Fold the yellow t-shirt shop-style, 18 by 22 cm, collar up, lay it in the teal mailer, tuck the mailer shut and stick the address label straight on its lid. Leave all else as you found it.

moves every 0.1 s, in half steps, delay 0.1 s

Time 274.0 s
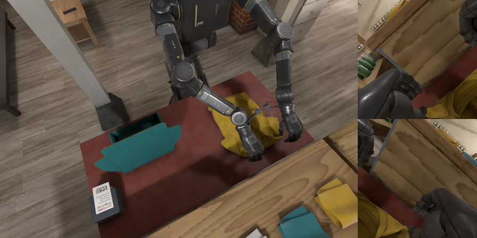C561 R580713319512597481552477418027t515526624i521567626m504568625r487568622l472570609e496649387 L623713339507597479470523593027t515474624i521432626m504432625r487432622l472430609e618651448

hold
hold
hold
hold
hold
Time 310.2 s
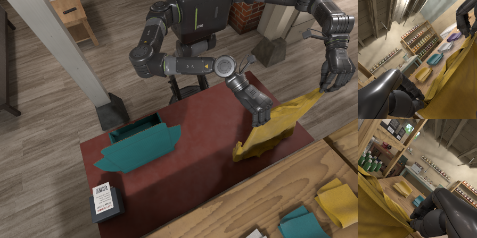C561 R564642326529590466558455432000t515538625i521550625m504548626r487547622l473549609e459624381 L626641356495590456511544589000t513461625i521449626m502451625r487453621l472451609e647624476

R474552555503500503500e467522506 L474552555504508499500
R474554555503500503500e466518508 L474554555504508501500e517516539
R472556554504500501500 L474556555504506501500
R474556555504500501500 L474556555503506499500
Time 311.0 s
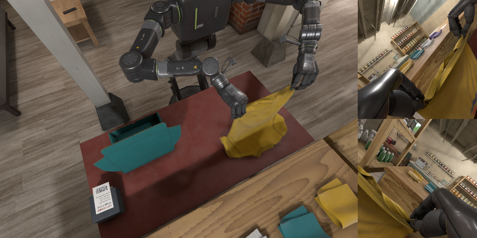C561 R554662345526591469559459430000t515538625i521550625m504548626r487547622l473549609e448632384 L617662376492591460518541590000t514461625i521449626m502451625r487453621l472451609e653631490

R470560560503498503500e473522512 L470558560504506499500
R470560560503500503500 L470558560504506499500
R472560560505500504500 L470560560505506497500
R472558558505500504500 L471558558507504498500
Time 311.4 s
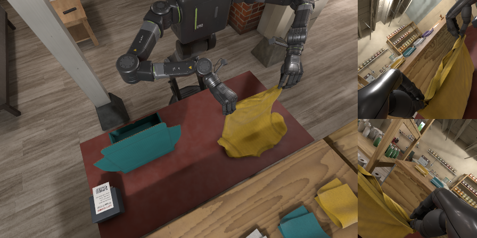C561 R549674356525592470559461429000t515538625i521550625m504548626r487547622l473549609e442637386 L611674387491592463521538590000t514461625i521449626m502451625r487453621l472451609e654636498

R472558558506500506500 L471558558507504498500
R471558558506500506500 L471558558507504498500e501514530
R471556558506500506500 L470556560507506498500
R471556558505498504500 L471554558507506498500
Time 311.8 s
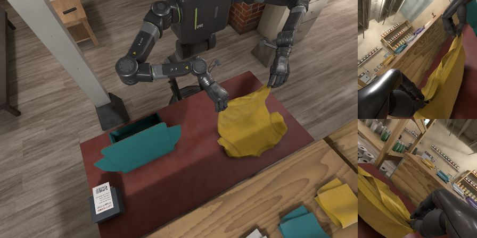C561 R543687369521594474560466428000t515538625i521550625m504548626r487547622l473549609e438644389 L606687399492594467525534591000t514460625i521449626m502451625r487453621l472451609e654640506

R473554556505500504500e486524512 L471554556509504499500
R474554555505500504500e490522511 L472554554507504498500
R474552553506500506500e492522510 L472554554507504498500
R474552553506500506500e494524511 L474552553507504498500
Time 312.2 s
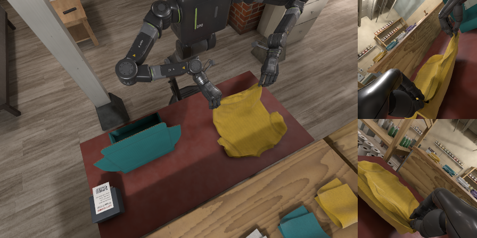C561 R538698380519596477561471427000t515539625i521550625m504548626r487547622l473549609e436649392 L600698410492596472528529592000t514460625i521449626m502451625r487453621l472451609e654644511

R475550551506500506500 L475550551509504499500
R476550549507500504500 L476548549509506497500
R476548547507500504500 L474548548509506497500
R476548547506500506500 L476548547509506497500
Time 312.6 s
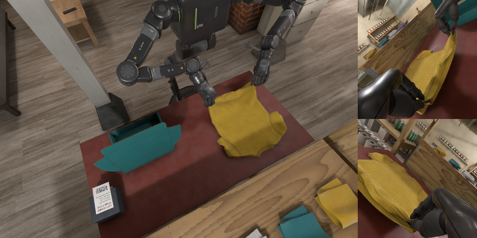C561 R533708389515597482562476426000t515539625i521550625m504548626r487547622l473549609e434654394 L595707420493597478531524592000t514460625i521449626m502451625r487453621l472451609e653647514

R479546546506500506500 L477546545509506497500
R479544544506500506500 L477542543508506496500
R479542544508500507500 L477540543508506496500
R477538545508500507500e499516508 L477540545509508497500
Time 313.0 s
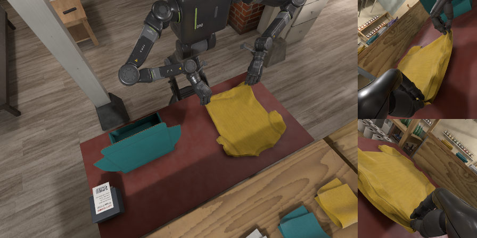C561 R529717398512598486563482425000t515539625i521550625m504548626r487547622l473549609e434659397 L591716429494598483535518592000t514460625i521449626m502451625r487453621l472451609e652651516

R477536545508500507500e500514506 L477536545511510497500
R477534545508500507500 L477534545511512497500
R479530544508500507500t505536481 L477530543510512495500
R486518529 L484520529
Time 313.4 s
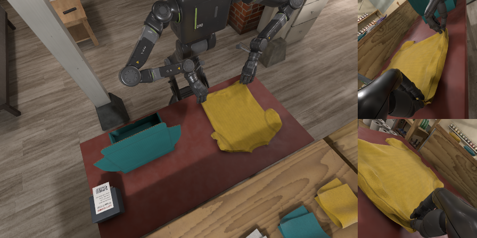C561 R524724407507599491564489424000t515539625i521550625m504548626r487547622l473549609e434662398 L587724438495599490541511590000t514460625i521449626m502451625r487453621l472451609e651652517

R494508513
R499502502502500501500 L497500501502500501500
hold
R501498498
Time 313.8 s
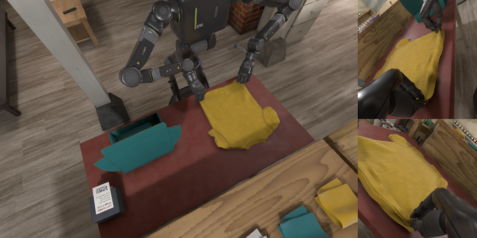C561 R523726410506600493564491424000t515539625i521550625m504548626r487547622l473549609e434663399 L585725440496600492544509590000t514460625i521449626m502451625r487453621l472451609e651653517

hold
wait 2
R501500498 L501500498
hold
hold
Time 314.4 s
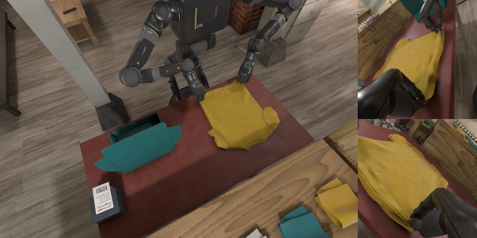C561 R523726410506600493564491424000t515539625i521550625m504548626r487547622l473549609e434663399 L585725440496600493543508590000t514460625i521449626m502451625r487453621l472451609e651653517

hold
R495498496 L496498499
R491498495501500503500 L490500497
R487498494 L487500496
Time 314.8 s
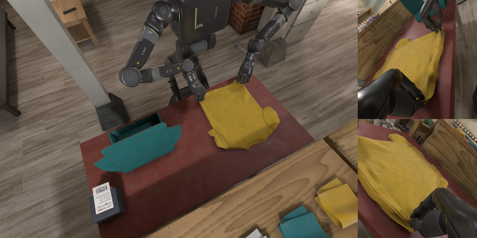C561 R522726409505600493564492424000t515539625i521550625m504548626r487547622l473549609e433662399 L585725440496600492543508590000t514460625i521449626m502451625r487453621l472451609e651653516

R487500494503500503500 L485502495503500499500
R485500493 L485500495
R487498494503500503500 L487500496
L490500497
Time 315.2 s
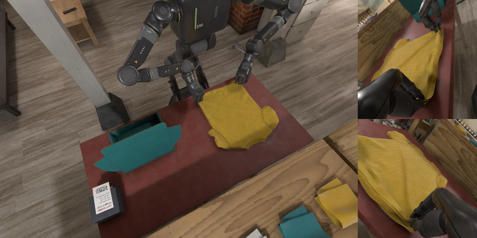C561 R520726408504600495564494423000t515539625i521550625m504548626r487547622l473549609e431660399 L582726439497600494543507590000t514460625i521449626m502451625r487453621l472451609e651655514

R497498497
hold
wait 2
R499500502t504531484i498483492m500492495r500503500l499502500 L501498503t505468484i498519491m503506496r500498501l500498501
R497500503502498501500t502511494i500500498m499507499r499514502l497512502 L503498505t503490495i500501498m502493500r500492501l498488502
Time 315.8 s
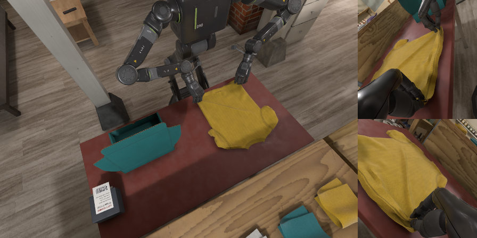C561 R519726408503600496564495423000t515539625i521550626m504548626r487547622l473549609e430659399 L582726439497600494543507590000t514460625i521449626m502451625r487452622l472450609e650656513

R496500505t501486500i500518501m500522500r498527501l498525501 L504498508t501514500i500483501m500477502r499474502l499476502
R497498503502498501500t501476501i500527500m500524501r500523500l500526500 L504498508t501526500i500474499m500477501r500473501l500475500
R497498503501498503500t501472501i499527499m501519500 L504500508t501529500i499472499m501482499r501482500
R497498503503498503500t500484500i499515499m501512499r502509499l502510498 L502500507t500517500i500485499m501489499r501492498l502492499
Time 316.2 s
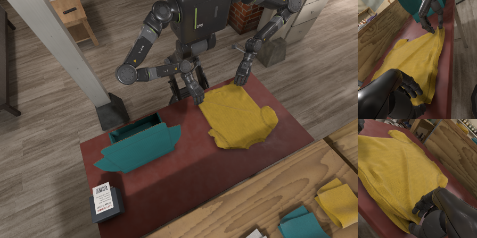C561 R519726409503600497565496424030t515525625i521570626m503569626r486571623l471574611e430659399 L582726440497600494543507590030t515475625i521431626m503430626r487428623l471427611e650655515

R497498503t500495499i500504499r501506499 L502500507t500505500i500496500r500496498l501495499
R497498503502498501500t500501500i500499500 L503498505t500499500r500496499
R497500503502498501500 L504498506
R497500503503498503500 L504498508t500499500i500501500
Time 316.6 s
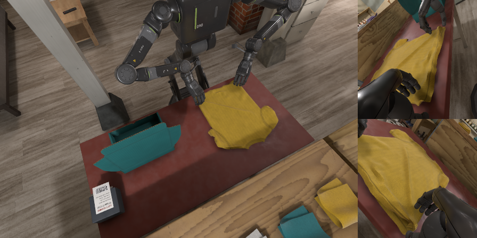C561 R518726409501600498566498425047t515516624i521578625m504578625r487578622l472580609e429658399 L583726442497600493544507590048t515485624i521422626m504422625r487422622l472420609e651654516

R497500503 L504500508
R497496503502496501500 L504496506
R497484501502490501500 L505478504503502499500
R499468497500484500500 L504456501e509468497
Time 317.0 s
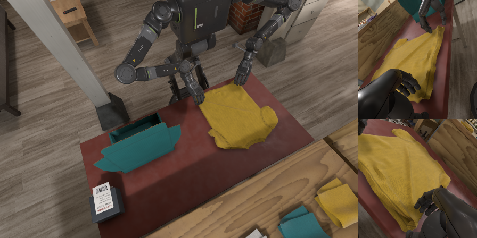C561 R517725410500600500568500427047t516516624i521578625m504578625r487578621l472580609e428657399 L584725443497600494544507590047t515484624i521422625m504422625r488422622l472420609e651653518

R501458492500480500500 L502444501505504497500
R501458490500478500500 L502442501505506497500
R502460488500476500500e482454496 L503446499505508497500
R504460489500474500500 L504448495503508499500
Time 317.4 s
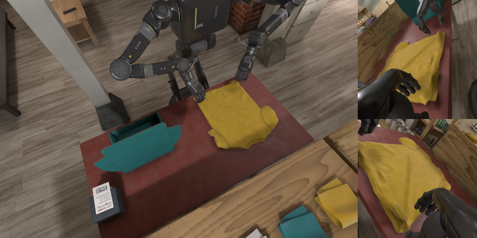C561 R517718408500600499578500438047t516516624i521578625m504578625r487578621l472580609e425650399 L584714443498600497547504588047t515484624i521422625m504422625r488422622l472420609e653646517

R506460487500472500500 L506452487503510499500
R509462486502472501500 L509452478502512501500
R511464485500470500500 L515452467503514499500
R514464482500470500500 L520454458501514498500
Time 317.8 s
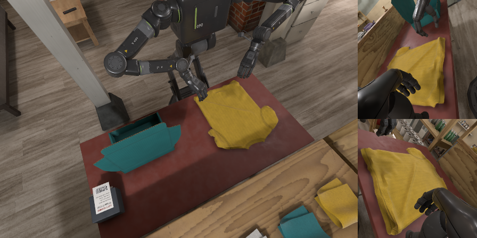C561 R519710406500600500588500453047t516516624i521578625m504578625r487578621l472580609e423642399 L586705440499600498554502584047t515484624i521422625m504422625r488422622l472420609e654641515

R517466480500470500500 L526456447501514498500
R519468479500472500500 L528460440502514501500
R521472480500472500500 L530464434502514501500
R521474480500474500500 L533470433502514501500
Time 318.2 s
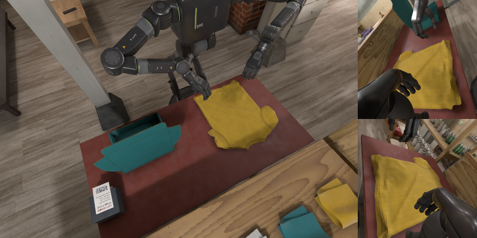C561 R522704402500600499596500471047t516516624i521578625m504578625r487578621l472580609e423637397 L591698429499600499561501579047t515484624i521422625m504422625r488422622l472420609e655637508

R521478480500474500500 L533476431501512498500
R521480482500476500500 L534480429501510498500
R523484480500478500500 L534486429501510498500
R523486482500480500500 L533490433500510500500e493496451
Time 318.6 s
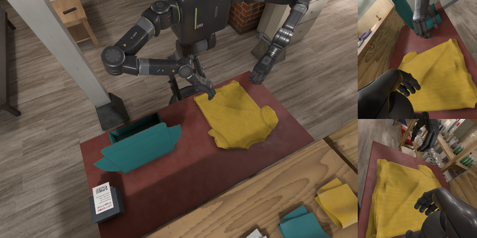C561 R526701399500600499599500485047t516516624i521578625m504578625r487578621l472580609e426634395 L597694417500600500567500575047t515484624i521422625m504422625r488422622l472420609e654636501

R514492488501486498500 L521494456
R506496496 L508496482
L500498500
hold
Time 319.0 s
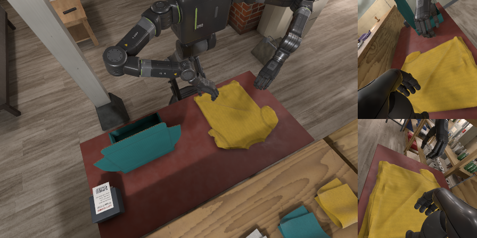C561 R529700397500600500600499493047t516516624i521578625m504578625r487578621l472580609e429632393 L600693410500600500569500572047t515484624i521422625m504422625r488422622l472420609e653636494

hold
hold
hold
R499498502
L501498504
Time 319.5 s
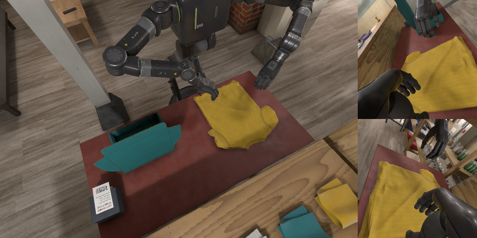C561 R529700397501600500600499493047t516516624i521578625m504578625r487578621l472580609e428632393 L600693410500600500569500572047t515484624i521422625m504422625r488422622l472420609e653636494

hold
hold
hold
B501499500
B505492500
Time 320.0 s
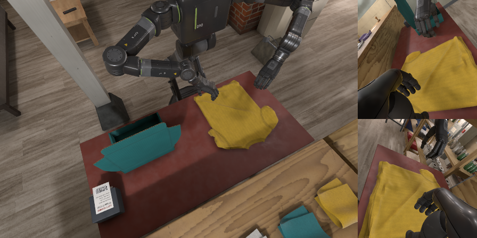C561 R528700397501600500600499493047t516516624i521578625m504578625r487578621l472580609e428632393 L600693410500600500569500572047t515484624i521422625m504422625r488422622l472420609e653636495

B513479500
B521466499
B525460499
B524462499
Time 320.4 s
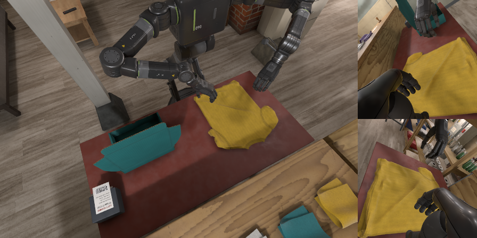C561 R523699388500600499600500493047t516516624i521578625m504578625r487578621l472580609e421632382 L595693401500600499569501572047t515484624i521422625m504422625r488422622l472420609e646636482

B519470500
R508496509499500502500 B509485500
hold
hold
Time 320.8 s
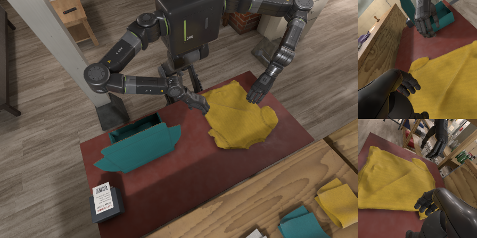C561 R515701375501600501600499493047t516516624i521578625m504578625r487578621l472580609e417632373 L587693388500600501570499572047t515484624i521422625m504422625r488422622l472420609e641636475

L502498507
hold
hold
hold
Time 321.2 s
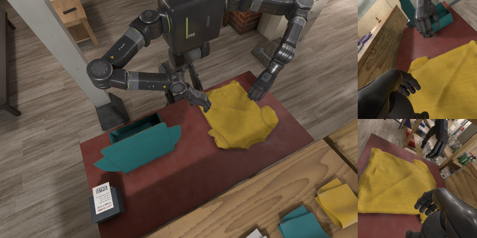C561 R517700378500600499600500493047t516516624i521578625m504578625r487578621l472580609e417632374 L588693391500600500569500572047t515484624i521422625m504422625r488422622l472420609e641636475

hold
R501496504
hold
hold
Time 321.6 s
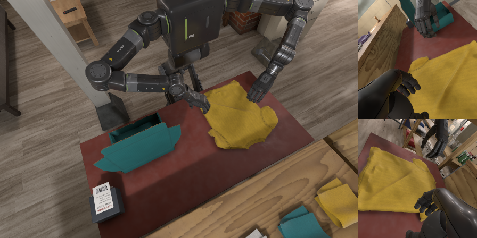C561 R516700377500600500600500493047t516516624i521578625m504578625r487578621l472580609e416632374 L588693390500600500569500572047t515484624i521422625m504422625r488422622l472420609e641636475

R517500525500494500500 L511504497500502500500
R534500549500490500500 L521508492
R549502569500484500500 L533512490500504500500
R553502570500484500500 L535512490500504500500
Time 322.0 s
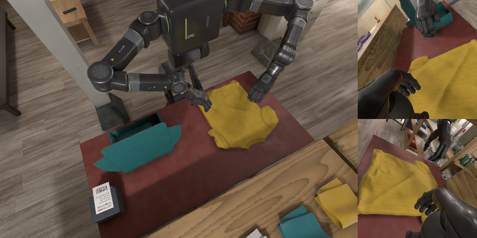C561 R519700381500600500600500496047t515516624i521578625m504578625r487578621l472580609e420633372 L590694390500600500570500571047t515484624i521422625m504422625r488422622l472420609e641636475

R556504573500484500500 L537514491500506500500
R558504574500484500500 L537514489500506500500
R561506577500482500500e594520470 L540514488500506500500
R567508577501480498500 L540514488500506500500
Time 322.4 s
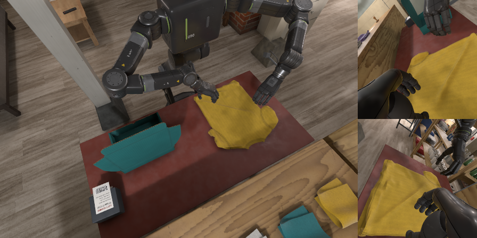C561 R531701397500600500600500508047t515516624i521578625m504578625r487578621l472580609e438639364 L598697387500600500573500569047t515484624i521422625m504422625r488422622l472420609e641639474

R571510578501480498500 L542516488
R574510577500480500500 L542516488500506500500
R576510575500484500500 L542514486498506499500
R579512574500486500500e620528506 L542514486498506499500
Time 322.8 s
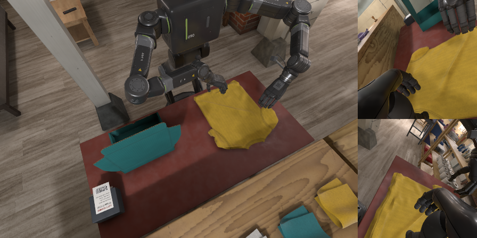C561 R545703411500600500598500521047t515516624i521578625m504578625r487578621l472580609e460644362 L606701384499600500575500566047t515484624i521422625m504422625r488422622l472420609e640641473

R578516572501488498500e616528517 L542516488501506498500
R576516569501488498500e608524523 L540516488501506498500
R574518564501490498500e600526529 L538514487
R571520559501490498500e593524532 L537514489500504500500
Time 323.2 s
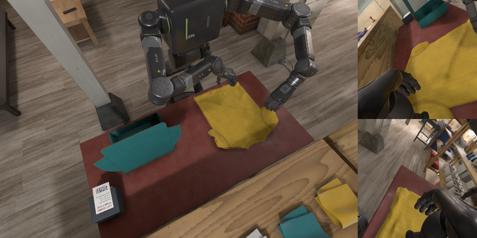C561 R560707425499600500596500529047t515516624i521578625m504578625r487578621l472580609e481649366 L614704382500600500578500563047t515484624i521422625m504422625r488422622l472420609e639643470

R567520553499490497500 L533512490500506500500
R565518551499490497500 L531510489
R562518548500492500500 L531510489499504497500
R560518543500494500500 L528510490499504497500
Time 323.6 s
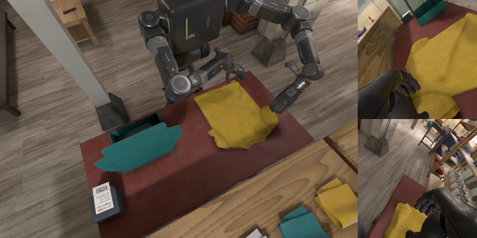C561 R574711435500600500594500535047t515516624i521578625m504578625r487578621l472580609e497652372 L621707380499600500580500560047t515484624i521422625m504422625r488422622l472420609e637645466

R537512529501496498500 L518506495
R515504511
L496496499500500500500
hold
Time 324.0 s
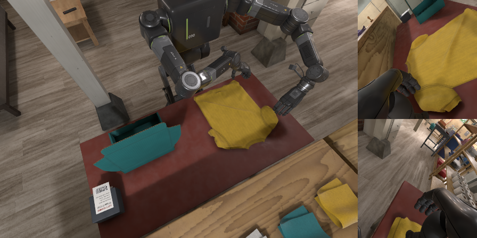C561 R581713439500600500593500537047t515516624i521578625m504578625r487578621l472580609e501654376 L625708379500600500581500559047t515484624i521422625m504422625r488422622l472420609e637645465

hold
L499498502
hold
R497498503
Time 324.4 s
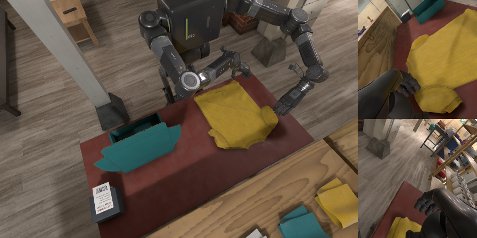C561 R581713439500600500593500537047t515516624i521578625m504578625r487578621l472580609e501654376 L625708378500600500581500559047t515484624i521422625m504422625r488422622l472420609e637645465

hold
hold
hold
R497510501e498516506 L497514501
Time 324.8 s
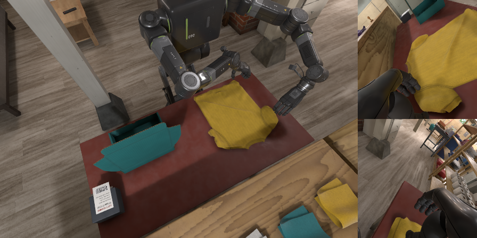C561 R581713439500600500593500537047t515516624i521578625m504578625r487578621l472580609e501654376 L625708379500600500581500559047t515484624i521422625m504422625r488422622l472420609e637645465

R499524502e494538513 L500534500
R501536503e494544517 L500550500501500498500
R503540503e496538518 L503554499
R503542503e496540520 L500556500501500498500
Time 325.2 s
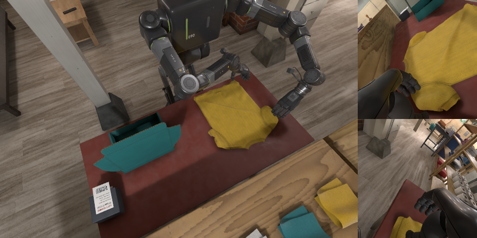C561 R581719440500600500593500537047t515516624i521578625m504578625r487578621l472580609e500661378 L625716378501600500581499559047t515484624i521422625m504422625r488422622l472420609e635649463

R503542505e491550522 L500558500
R503540503e491546522 L500552500501500498500
R501534503e491540520 L500544500
R499520502e495524515 L500526500501500498500
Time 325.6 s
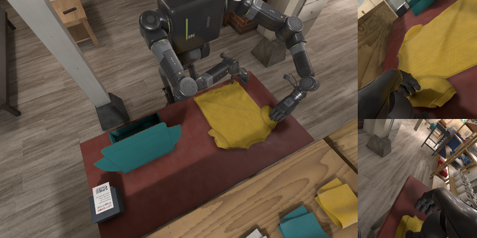C561 R582727440500600500593500537047t515516624i521578625m504578625r487578621l472580609e498669382 L626727378501600501581499559047t515484624i521422625m504422625r488422622l472420609e633654461

Re497514510
hold
L499500502
hold
Rt500505500i500496500m500496500r500495500l500494500 Lt500495500i500505500m500505500r500505500l500505500
L497500501
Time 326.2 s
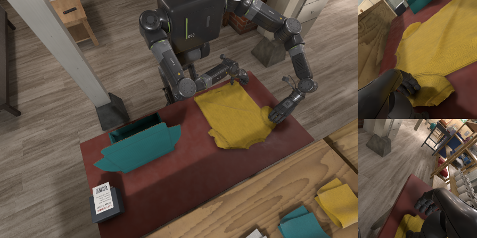C561 R582728440500600500593500537047t515516624i521578625m504578625r487578621l472580609e498671383 L626728378501600501581499559047t515484624i521423625m504423625r488422622l472420609e632655460

R496500499t500505500i500496500m500496500r500495500l500494500 Lt500495500i500505500m500505500r500505500l500505500
Rt500505500i500496500m500496500r500495500l500494500 L497500501t500496500i500505500m500505500r500505500l500505500
R496500499i500496500m500496500r500495500l500494500 L497500501t500496500i500505500m500505500r500505500l500505500
R496500499t500504500i500496500m500496500r500495500l500495500 Lt500496500i500505500m500505500r500505500l500505500
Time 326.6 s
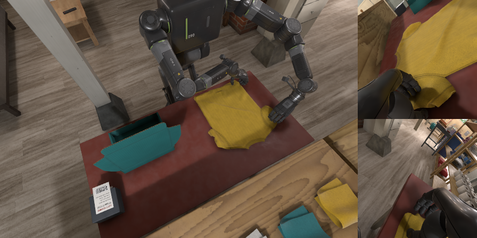C561 R582728440500600500593500537037t515521625i521572625m504572625r487571622l472572609e498671383 L626728378501600501581499559035t515479624i521428625m504429625r488428622l472427609e632655460

Rt500505500i500496501m500496501r500495500l500495500 L497500501t500496500i500505500m500505500r500505500l501505500
R496500501t500505500m500496501r500495500l500495500 L497500501t500496500i500505500m500505500r500505500l501505500
R496500501t500505500i500496500m500495500r500495500l500495500 Lt500496500i500505500m500505500r500505500l500505500
R494500498t500506500i500493500m500494500r500495500l500495500 L497500501t500495500i500506500m500505500r500505500l500505500
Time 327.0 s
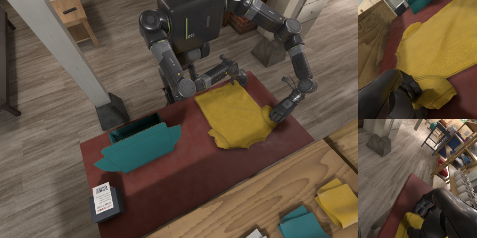C561 R582728440500600500593500537028t515524625i521568626m504567626r487565622l472566609e497671383 L625728378501600501581499559025t515474624i521434626m504435625r488435622l473433609e632655460

Rt500506500i500493500m500494500r500495500l501495500 Lt500495500i500506500m500505500r500505500l500505500
R496500499t500506500i500494500m500495500r500495500l501495500 L497500501t500495500i500506500m500505500r500505500l500505500
R496500501t500506500i500493500m500494500r500495500l500495500 L497500501t500495500i500506500m500505500r500505500l500505500
Rt500506500i500493500m500494500r500495500l500496500 Lt500495500i500506500m500505500r500505500l500505500
